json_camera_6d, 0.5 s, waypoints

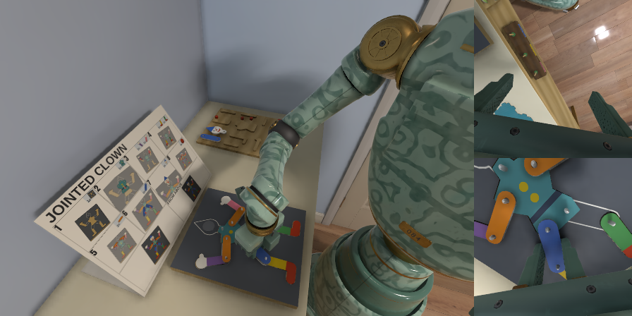R 50 226 587, 0 72 70, 74 -46 49, 25. L 212 307 297, -1 72 69, 53 59 -61, 110. Base. Camera 603, 1 -72 -69
{"right": {"position": [0.050, 0.226, 0.587], "rotation": [-0.672, -0.517, 0.531, 0.741, -0.464, 0.485], "gripper": 0.025}, "left": {"position": [0.212, 0.307, 0.297], "rotation": [0.846, -0.364, 0.391, 0.534, 0.587, -0.608], "gripper": 0.110}, "base": [0.000, 0.000, 0.000]}

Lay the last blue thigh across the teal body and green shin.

{"right": {"position": [0.050, 0.225, 0.585], "rotation": [-0.671, -0.517, 0.531, 0.741, -0.465, 0.485], "gripper": 0.040}, "left": {"position": [0.212, 0.307, 0.297], "rotation": [0.846, -0.363, 0.391, 0.534, 0.587, -0.608], "gripper": 0.110}, "base": [0.000, 0.000, 0.001]}
